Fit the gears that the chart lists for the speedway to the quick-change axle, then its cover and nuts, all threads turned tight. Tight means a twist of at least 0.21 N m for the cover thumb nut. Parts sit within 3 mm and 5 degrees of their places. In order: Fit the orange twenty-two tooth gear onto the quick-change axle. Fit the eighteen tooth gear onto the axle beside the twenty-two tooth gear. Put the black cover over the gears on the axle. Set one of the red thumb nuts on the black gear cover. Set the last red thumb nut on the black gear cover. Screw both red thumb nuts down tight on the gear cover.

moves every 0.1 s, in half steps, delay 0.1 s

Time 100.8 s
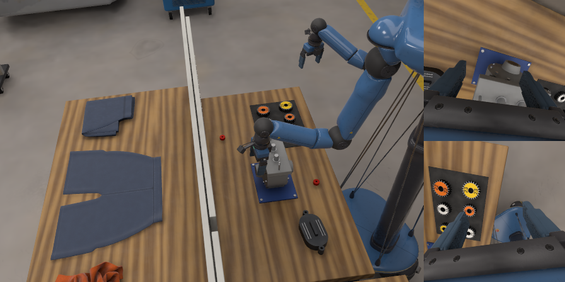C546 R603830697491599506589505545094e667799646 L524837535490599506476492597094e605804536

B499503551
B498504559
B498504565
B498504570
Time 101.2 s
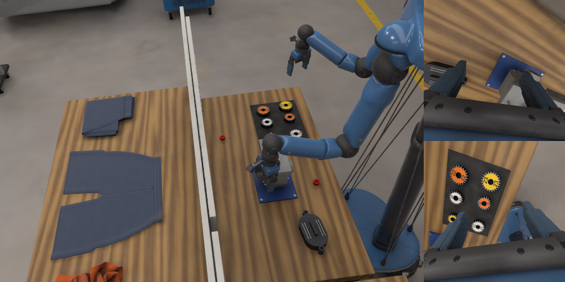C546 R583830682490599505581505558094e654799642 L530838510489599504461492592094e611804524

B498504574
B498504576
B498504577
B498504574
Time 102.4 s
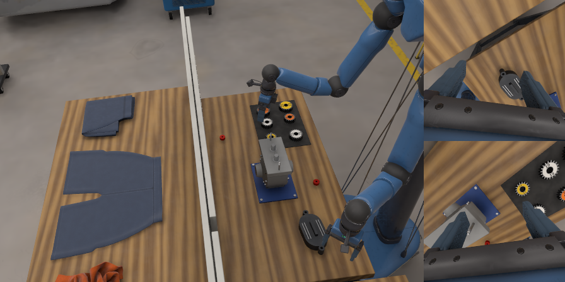C546 R536830605489599499535505593094e618799611 L588838432488599498417491555094e647804489

hold
hold
hold
hold
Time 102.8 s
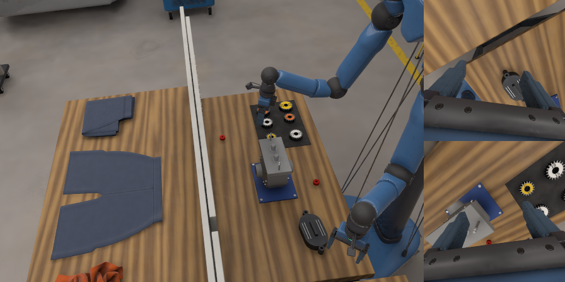C546 R536830602489599499533505594094e617799610 L591838430488599497416492553094e648804488

hold
R499502503500500500496
R502516523502504504500
R506534550504508509500
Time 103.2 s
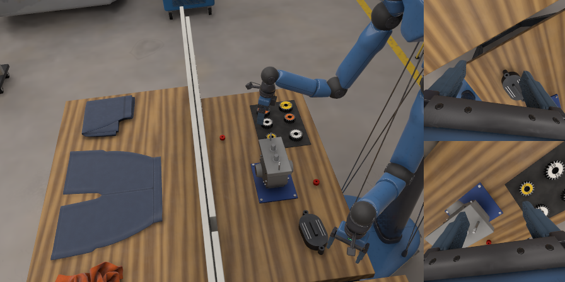C546 R536830602489599499533505594094e617799610 L591838430488599497416492553094e648804488

R507546572506512513500
R507554585509514514500
R509558589509514515500
R509558589509514515500
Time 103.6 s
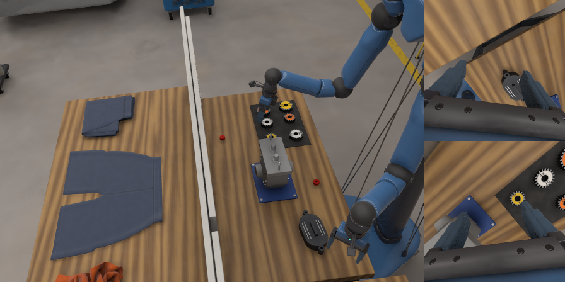C546 R537842619480598505542504591090e628803614 L591838430488599497416492553094e648804488

R506558588511514515500
R506558588511514515500
R509558589511514515500
R510558591511516515500
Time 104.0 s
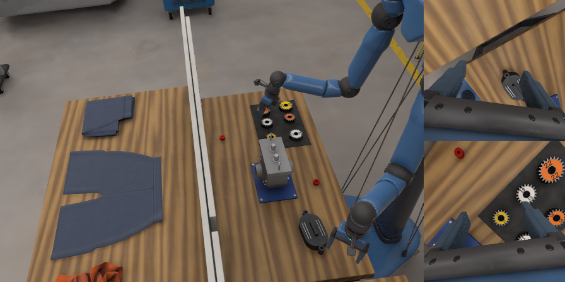C546 R538853636471595514550503587090e634805616 L591838430488599497416492553094e648804488

R510558591511516515500
R510558591513514514500
R510558591513514514500
R509558589513516514500
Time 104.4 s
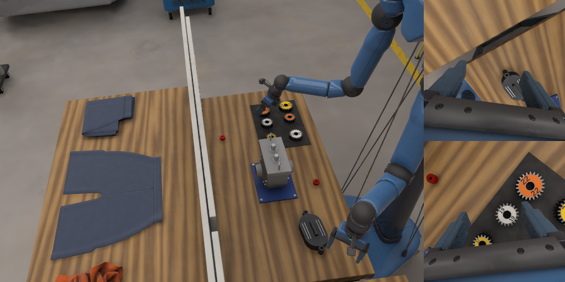C546 R540866656464590525559502581090e638805618 L591838430488599497416492553094e648804488

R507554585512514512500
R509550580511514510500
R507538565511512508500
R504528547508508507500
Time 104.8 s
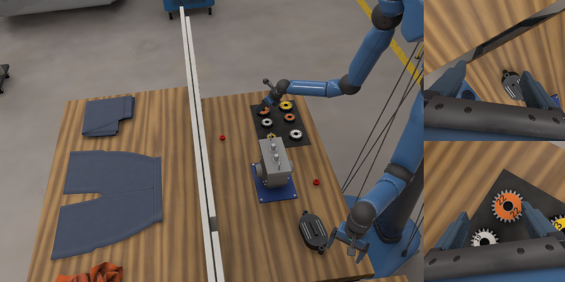C546 R543880677459583538569500573090e634804623 L591838430488599497416492553094e648804488

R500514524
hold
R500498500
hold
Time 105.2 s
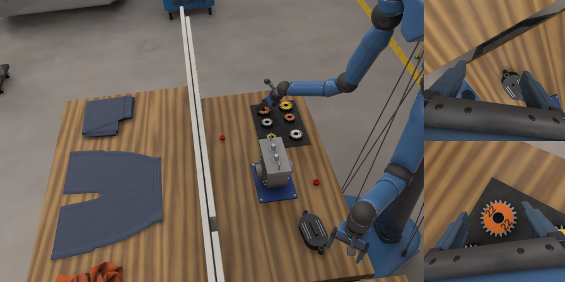C546 R543883682458581541570500571090e633804624 L591838430488599497416492553094e648804488

hold
R523498520
R544498541
R547498544
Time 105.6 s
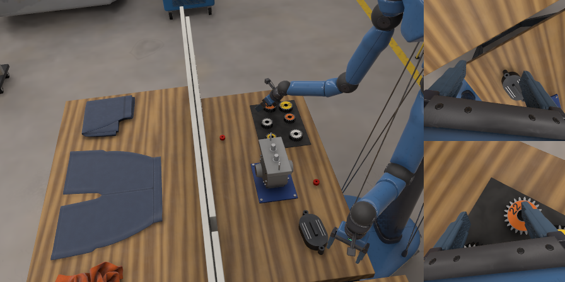C546 R545882683458581541570500571090e634804624 L591838430488599497416492553094e648804488

R538496538
R521498521
R505500506
hold
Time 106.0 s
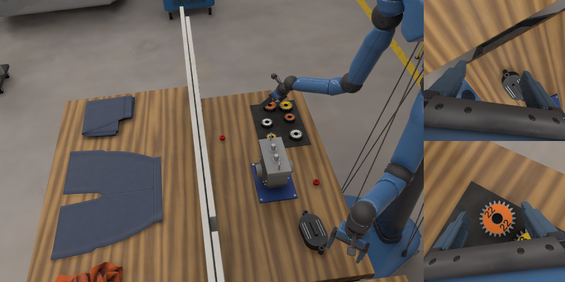C546 R553882691458581541570501571090e638805624 L591837430488599497416492553094e648804488

hold
R500514500
R503530501499500498500
R503538501
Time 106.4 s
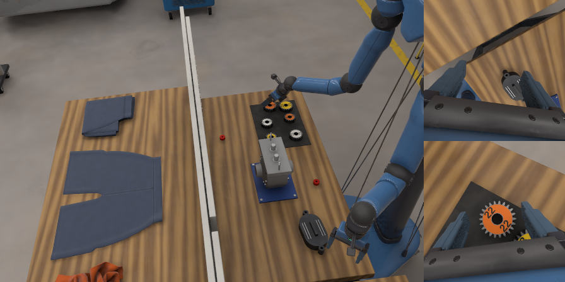C546 R552883691458581541570500571090e637805625 L591838430488599497416492553094e648804488

R501536502
R500530500
R500524500500500500460
R500514500500500500460
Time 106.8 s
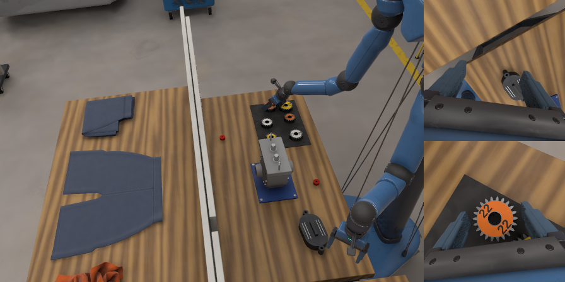C546 R553891691459582541570500571090e634804627 L591838430488599497416492553094e648804488

R502506499500500500460
hold
R500500500500500500460
R500500500500500500490
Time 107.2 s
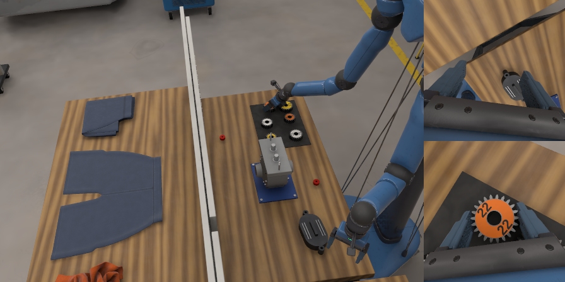C546 R553894691459581541570500571075e632803628 L591838430488599497416492553094e648804488

R500500500500500500490
R500500500500500500490
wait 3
R500470500
R500440496
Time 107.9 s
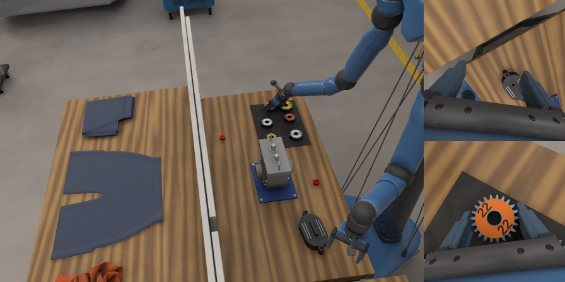C546 R553892691459582540570500571075e634804627 L591838430488599497416492553094e648804488

R493420477
R496414449
R494420427503502501500
R493430415
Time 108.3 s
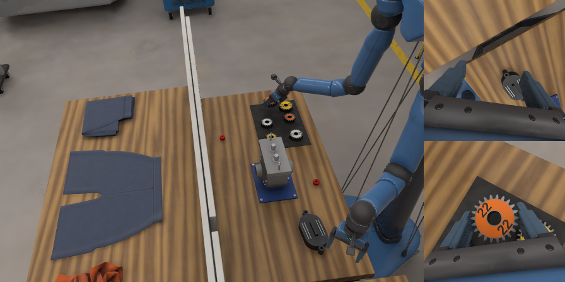C546 R552877684460582541570500571075e641806621 L590837430489599497416492553094e648804488

R491438411501502502500
R489440412
R489440412501502502500
R491440411
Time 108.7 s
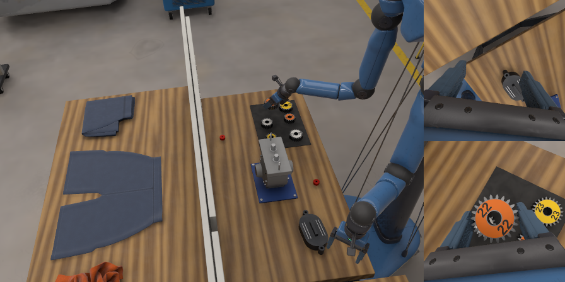C546 R551863661460582542572499569075e651807614 L591838430489599497416492553094e648804488

R493440410500502500500
R492440409
R490438409499502503500
R490440409499504503500
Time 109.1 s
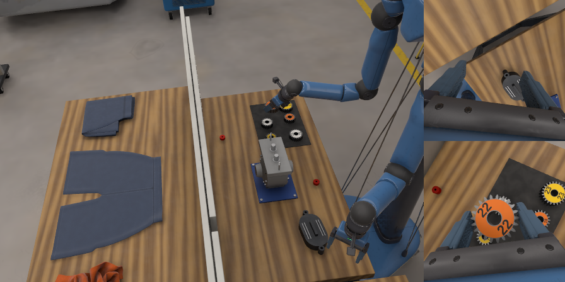C546 R550852644461582542573499568075e652807613 L591838430488599497416492553094e648804488

R490440409
R490438409501502502500
R492440409
R491444407500502500500
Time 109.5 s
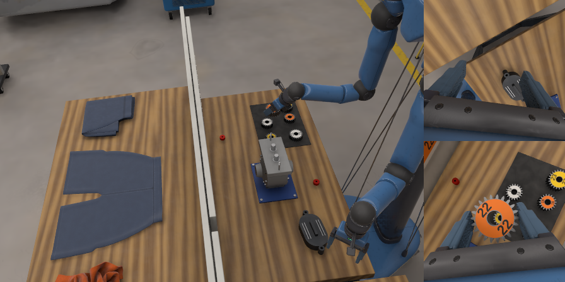C546 R548840624462582543574499567075e649807612 L591838430489599497416492553094e648804488

R492448404
R491454402501502502500
R492462398499502503500
R493470395498502501500
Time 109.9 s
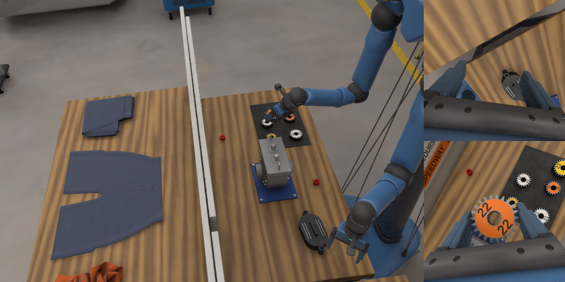C546 R547830601463582544576499565075e638805606 L591838430489599497416492553094e648804488

R493478395500502500500
R492486393501504502500
R493494392
R495502396
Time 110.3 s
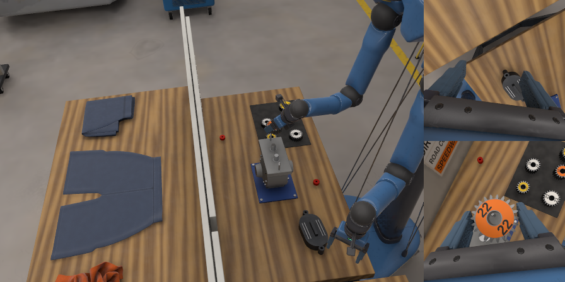C546 R545828580464581545577499564075e631803598 L591838430489599497416492553094e648804488

R493508401500502500500
R495510410
R497508428
R498506448498500501500
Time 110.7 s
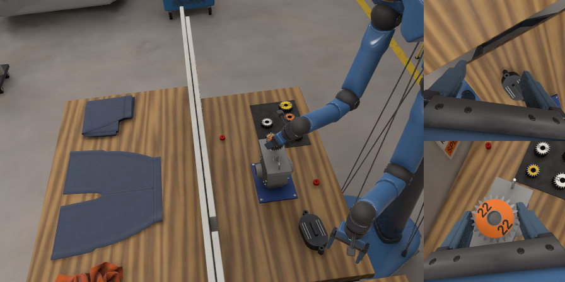C546 R544831560464581546578499563075e624798587 L591838430489599497416492553094e648804488

R499502474
hold
R503496501
hold
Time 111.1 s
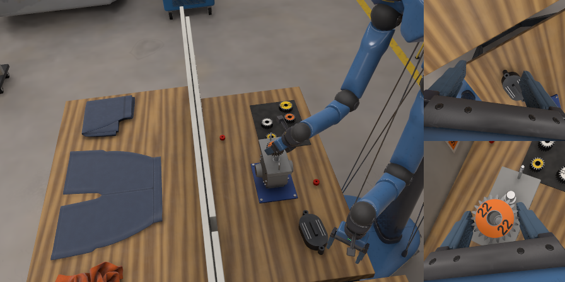C546 R543832555464582545578499563075e622796582 L591838430488599497416492553094e648804488

hold
hold
R508514498
R514532496501500502500
R512536497
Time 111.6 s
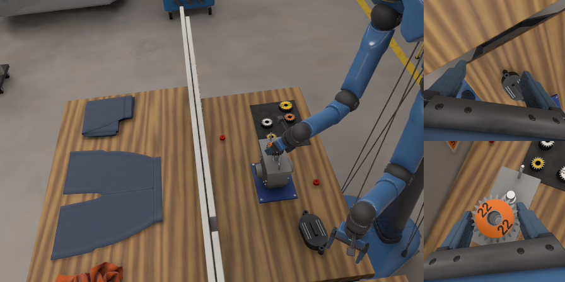C546 R544835554464582546578499562075e623796583 L590838430488599497416492553094e648804488

R505530497
R502530499
R502532499
R502526499
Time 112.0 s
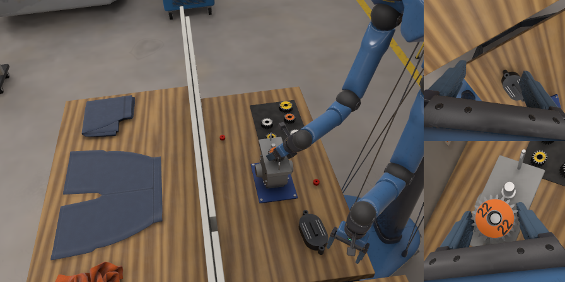C546 R545843554464581546578500562075e624797583 L591838430488599497416492553094e648804488

R502518499
R502508499
hold
hold
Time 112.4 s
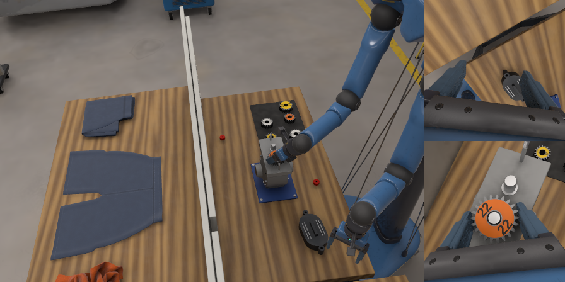C546 R545847554464581546578500562075e624797583 L591838430488599497416492553094e648804488

hold
R501500502500500500510
hold
hold
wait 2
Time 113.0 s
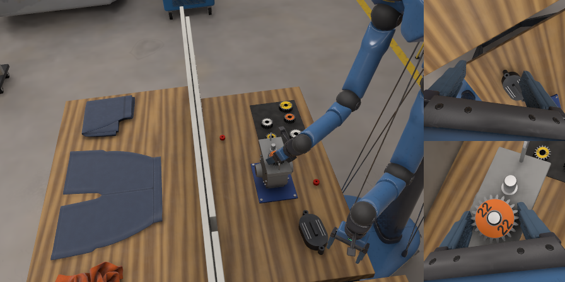C546 R545847554464581546578500563084e624797583 L591838430488599497416492553094e648804488

hold
hold
hold
R502470499
R504442503496504502500
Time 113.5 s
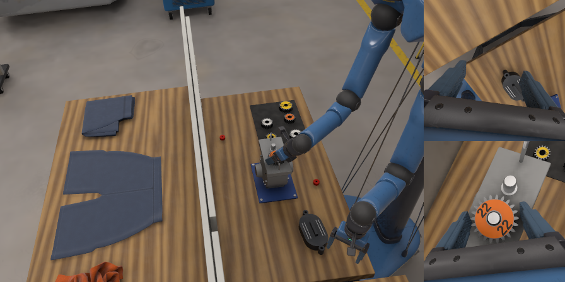C546 R545844554464581546578500563085e624797583 L591838430488599497416492553094e648804488

R512436516486518509500
R524446537475534518493
R537478560462556527500
R547512575452574534500
